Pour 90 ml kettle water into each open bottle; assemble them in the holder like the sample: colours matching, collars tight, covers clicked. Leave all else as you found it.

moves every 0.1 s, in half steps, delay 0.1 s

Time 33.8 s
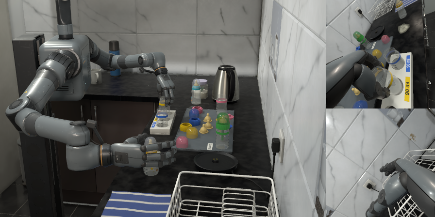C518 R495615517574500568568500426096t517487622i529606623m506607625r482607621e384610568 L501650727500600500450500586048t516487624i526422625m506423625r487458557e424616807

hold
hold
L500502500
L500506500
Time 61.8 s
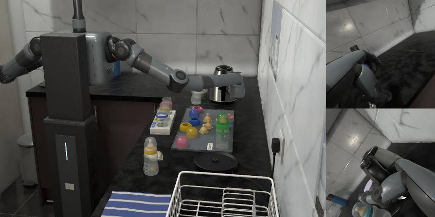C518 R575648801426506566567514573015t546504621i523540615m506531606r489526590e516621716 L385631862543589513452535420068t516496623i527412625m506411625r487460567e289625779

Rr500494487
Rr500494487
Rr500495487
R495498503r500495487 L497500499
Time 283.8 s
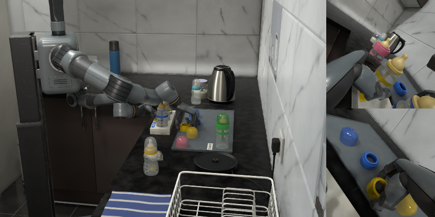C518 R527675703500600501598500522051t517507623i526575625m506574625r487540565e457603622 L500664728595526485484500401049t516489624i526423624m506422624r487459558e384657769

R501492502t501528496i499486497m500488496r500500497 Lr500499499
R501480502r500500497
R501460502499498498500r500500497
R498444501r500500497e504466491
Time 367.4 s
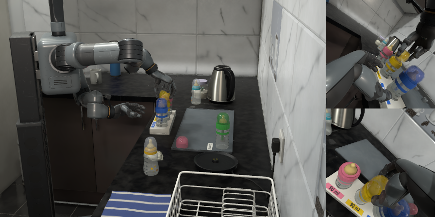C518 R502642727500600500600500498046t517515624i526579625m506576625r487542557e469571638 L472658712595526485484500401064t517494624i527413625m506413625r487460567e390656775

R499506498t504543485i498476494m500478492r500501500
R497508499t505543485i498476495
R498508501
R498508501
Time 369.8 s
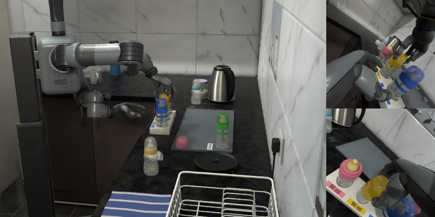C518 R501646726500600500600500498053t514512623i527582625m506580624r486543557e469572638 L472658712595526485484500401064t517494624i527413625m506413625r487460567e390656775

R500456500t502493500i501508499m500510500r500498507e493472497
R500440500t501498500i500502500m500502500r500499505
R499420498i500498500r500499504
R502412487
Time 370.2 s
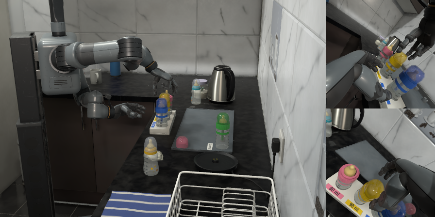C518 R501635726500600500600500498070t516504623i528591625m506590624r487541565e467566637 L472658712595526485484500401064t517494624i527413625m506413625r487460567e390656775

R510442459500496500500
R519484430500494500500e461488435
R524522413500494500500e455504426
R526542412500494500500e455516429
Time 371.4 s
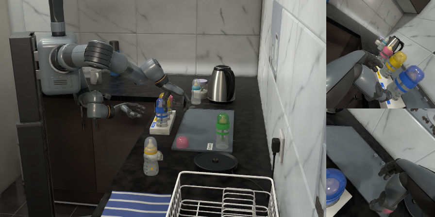C518 R515648678499600500599501511069t516504623i527589625m506589624r487540566e440568604 L472658711595526485484500401064t517494624i527413625m506413625r487460567e390656775

R524552416499494498500
R523552418500494500500
R518548438
R511540461500498500500
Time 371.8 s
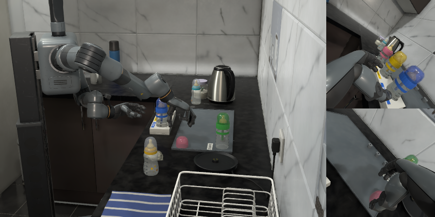C518 R520660659500600500599500515069t516504623i527589625m506589624r487540566e435570601 L472658711595526485484500401064t517494624i527413625m506413625r487460567e390656775

R504522484
hold
hold
hold
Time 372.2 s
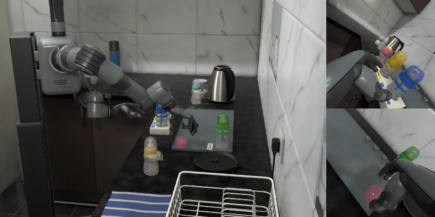C518 R520663657500600500599500516069t516504623i527589625m506589624r487540566e436571601 L472658712595526485484500401064t517494624i527413625m506413625r487460567e390656775

R500500500
hold
hold
R501500502
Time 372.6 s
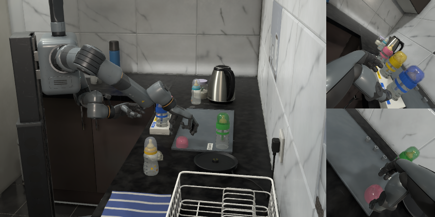C518 R520663657500600500599500516069t516504623i527589625m506589624r487540566e436571601 L472658711595526485484500401064t517494624i527413625m506413625r487460567e390656775

hold
hold
hold
R502520487
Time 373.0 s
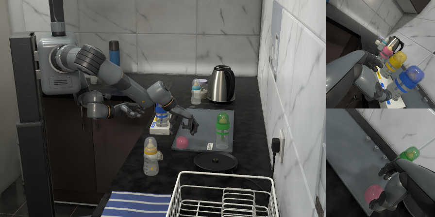C518 R521663657500600500599500516069t516504623i527589625m506589624r487540566e436571601 L472658711595526485484500401064t517494624i527413625m506413625r487460567e390656775

R503538477
R503544482
R502540492e512514504
R500532500e512510504
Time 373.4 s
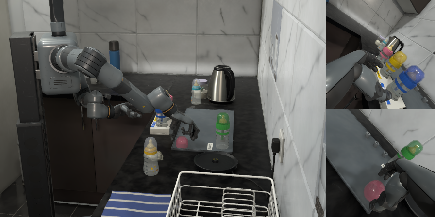C518 R521672653500600500599500516069t516504623i527589625m506589624r487540566e438575601 L472658711595526485484500401064t517494624i527413625m506413625r487460567e390656775

R501518502
R498510501
hold
hold
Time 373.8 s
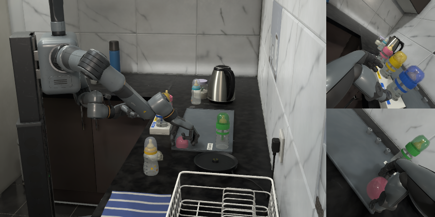C518 R521674653500600500599500516069t516504623i527589625m506589624r487540566e439576602 L472658712595526485484500401064t517494624i527413625m506413625r487460567e390656775

hold
Rt500506500i499495500m500495500
hold
Rt500506500i499495500m500495500
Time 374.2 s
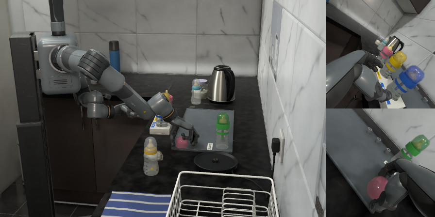C518 R521674653500600500599500516063t516507623i527586625m506586624r487540566e439576602 L472658711595526485484500401064t517494624i527413625m506413625r487460567e390656775

Rt500505500i500495500m500495500
Rt500505500i500495500m500495500
Rt500505500i500495500m500495500
Rt500504500i500495500m500495500
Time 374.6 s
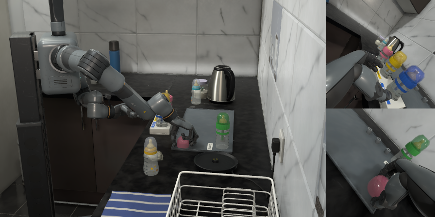C518 R521674653500600500599500516051t516513623i527580625m506580624r487540566e439576602 L472658711595526485484500401064t517494624i527413625m506413625r487460567e390656775

Rt500499500i500501500m500495500
Rt501504500i500499500m500499500
Rt501514499i500494500m500496499r500500498
Rt502523497i499489499m500492498r500500497
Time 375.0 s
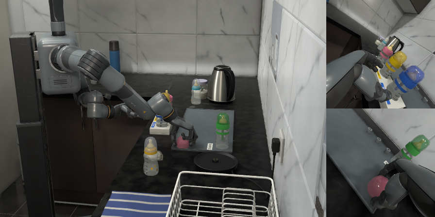C518 R521674653500600500599500516050t517513623i527580625m506578625r487540566e439576602 L472658711595526485484500401064t517494624i527413625m506413625r487460567e390656775

Rt502524496i499488498m500489497r500500497
R500494500t502524495i499486498m500487497r500500497
R500486500i499486498r500500497
R500470500r500500497
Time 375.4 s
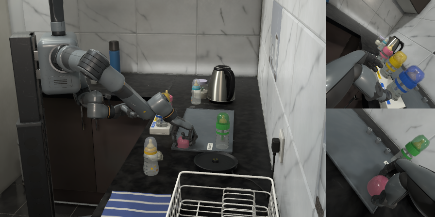C518 R521673653500600500599500516045t517516623i526578625m506576624r487540562e438575602 L472658711595526485484500401064t517494624i527413625m506413625r487460567e390656775

R500454500r500500497
R499432503
R500412500r500501498
R499398503
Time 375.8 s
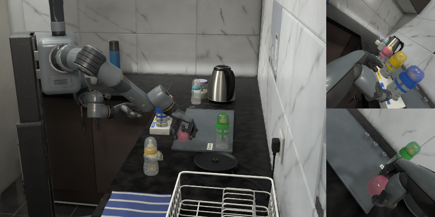C518 R521662653500600500599500516045t517516623i526578625m506576624r487540559e433569600 L472659711595526485484500401064t517494624i527413625m506413625r487460567e390656775

R498396508500500500500
R495408526r500501499
R493426554
R488450577
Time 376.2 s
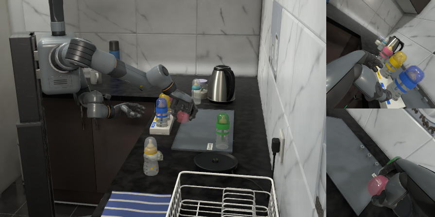C518 R520641657500600500599500516045t517516623i526578625m506576624r487542558e429563599 L472658711595526485484500401064t517494624i527413625m506413625r487460567e390656775

R486474593r500501499
R486488600500502500500e554502528
R483492604500502500500e561498535
R483490604
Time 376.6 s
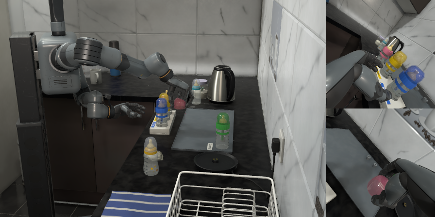C518 R517635677500600500599500515045t517516623i526578625m506576624r486543557e440563605 L472659711595526485484500401064t517494624i527413625m506413625r487460567e390656775

R484492601
R484492601500500500500
R483492599500502500500
R482490602e561500566
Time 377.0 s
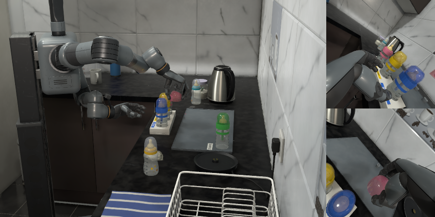C518 R514634699500600500599500514045t517516623i526578625m506576624r486543557e454565616 L472658711595526485484500401064t517494624i527413625m506413625r487460567e390656775

R484490601e557494575
R484490601
R484492601500502500500
R484492601
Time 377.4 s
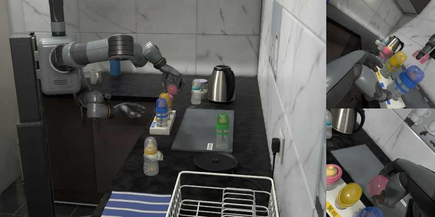C518 R510631725500600500599500513045t517516623i526578625m506576624r486543557e465565633 L472658711595526485485500401064t517494624i527413625m506413625r487460567e390656775

R484492601e537500592
R485508595e529504587
R487534583e524520582
R490552557e517530562
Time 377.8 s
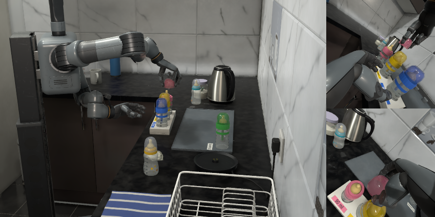C518 R507632743500600500599500512045t517516623i526578625m506576624r486543556e472567652 L472659712595526485485500401064t517494624i527413625m506413625r487460567e390656775

R496554528
R500540507t501523495
R499518498
hold
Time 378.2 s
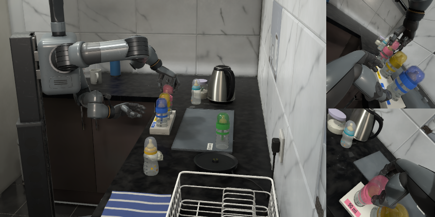C518 R506642749500600500599500513045t516515623i526578625m506576625r486543556e473571656 L472658711595526485484500401064t517494624i527413625m506413625r487460567e390656775

R497500499500502500500
R500500500
hold
R499500498t504536490i499481496m500483494
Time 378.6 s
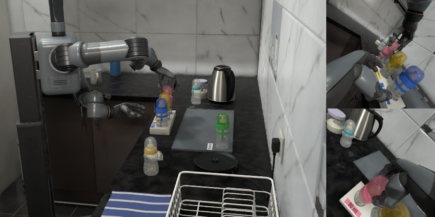C518 R506642749500600500599500512046t515515623i526578625m506576625r486543556e473572656 L472658712595526485484500401064t517494624i527413625m506413625r487460567e390656775

R496504498t505542486i498478495m500480493
R495506499t505543486i498477495
R493508500m500480493
R495508499
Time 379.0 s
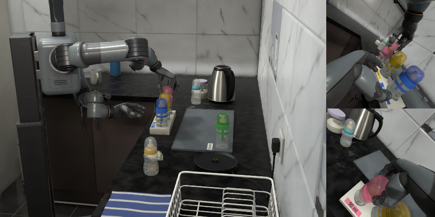C518 R505643748500600500599500512045t515516623i526578625m506576624r486543556e474572656 L472658711595526485484500401064t517494624i527413625m506413625r487460567e390656775

R497508499
R500506500t506536490i499480496m500483495
R500506500t506531492i499483497m500485496
R500510500
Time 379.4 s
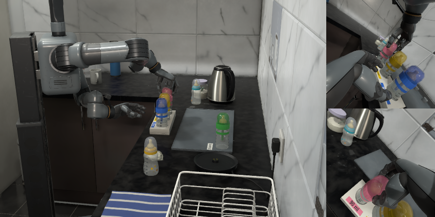C518 R505645748500600500599500512045t515515623i526578625m506576624r486543556e474573656 L472658711595526485484500401064t517494624i527413625m506413625r487460567e390656775

R500514500m500486496
R500516500t504536490i499481496m500484495
R499522498t505539488i498479495m500482494
R499528498t505543486i498477495m500480494
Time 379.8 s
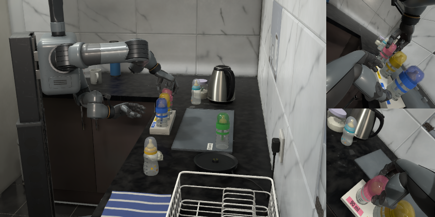C518 R505646748501600501599499512045t516515623i526578625m506576624r486543556e474574656 L471658711595526485484500401064t517494624i527413625m506413625r487460567e390656775

R500534500
R499536498m500480493
hold
R502534499
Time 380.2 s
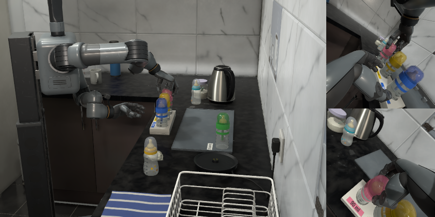C518 R504646748502600502599498512045t515516623i526578624m506576624r486543556e474575656 L471658711595526485484500401064t517494624i527413625m506413625r487460567e390656775

hold
hold
R501518497t503523496i499488499m500489498e500498507
R499506498t501500500i500499500m500499500
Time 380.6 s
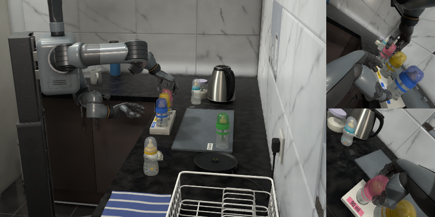C518 R505646748501600501599499512045t515516623i526578624m506576624r486543556e474574657 L471658711595526485484500401064t517494624i527413625m506413625r487460567e390656775

R500502500t500499500i500501500m500501500
R500500500t500499500i500501500
R499498498t500499500i500502500m500502500
R499496498t500499500i500502500m500502500
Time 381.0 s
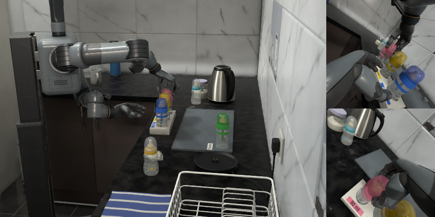C518 R505646748500600501599500512050t515512623i527580625m506578624r486543556e474573656 L472658712595526485484500401064t517494624i527413625m506413625r487460567e390657775

R500486500t501492500i501509500m500509500r500499504
R501472502t501489500i501513500m500514500r500499505
R500456500t501491500i501509500m500510500r500499505
R496444498t501496500i500502500m500504500r500499505
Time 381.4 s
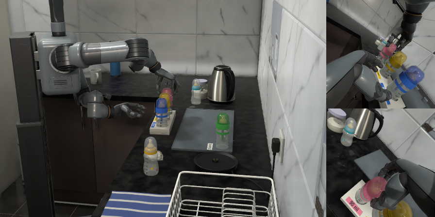C518 R505640748500600501599500512072t516503623i528592625m506591624r487542561e473571656 L472658712595526485484500401064t517494624i527413625m506413625r487460567e390656775

R483432484r500499505e490460480
R468428470
R449446451t500501500
R437470438498500501500
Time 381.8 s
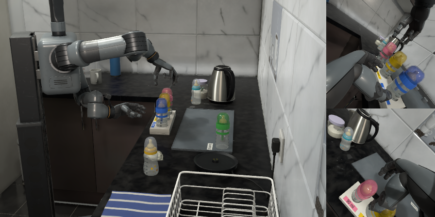C518 R498627742500600501599499512073t517502623i528591625m506591624r487541566e470563648 L472658712595526485484500401064t517494624i527413625m506413625r487460567e390656775

R444482443
R460488461
R479496480
hold
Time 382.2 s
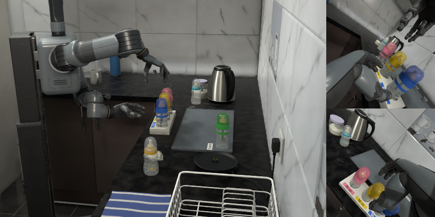C518 R489624733500600501599499512072t517502623i528591625m506591624r487541566e467561639 L472658711595526485484500401064t517494624i527413625m506413625r487460567e390656775

hold
hold
hold
hold
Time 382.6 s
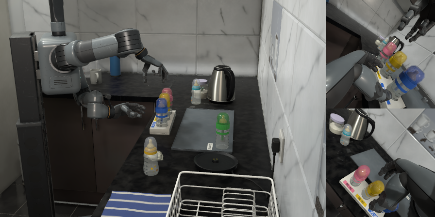C518 R489624733500600500599500512072t517502623i528591625m506591624r487541566e467561639 L472658712595526485484500401064t517494624i527413625m506413625r487460567e390656775

hold
hold
hold
hold
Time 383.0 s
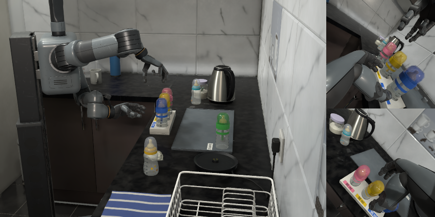C518 R489624733500600500599500512072t517502623i528591625m506591624r487541566e467561639 L472658712595526485484500401064t517494624i527413625m506413625r487460567e390656775

hold
hold
hold
hold
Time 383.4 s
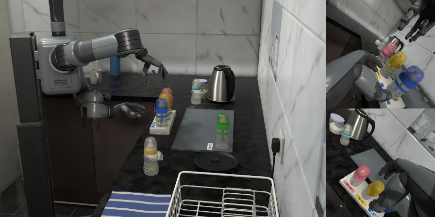C518 R489624733500600500599500512072t517502623i528591625m506591624r487541566e467561639 L472658711595526485484500401064t517494624i527413625m506413625r487460567e390656775

hold
hold
hold
hold
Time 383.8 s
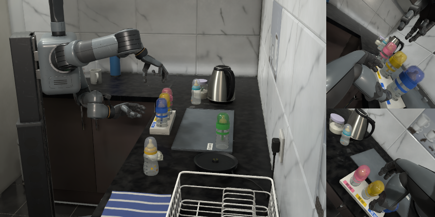C518 R489624733500600500599500512072t517502623i528591625m506591624r487541566e467561639 L472658711595526485484500401064t517494624i527413625m506413625r487460567e390656775

done
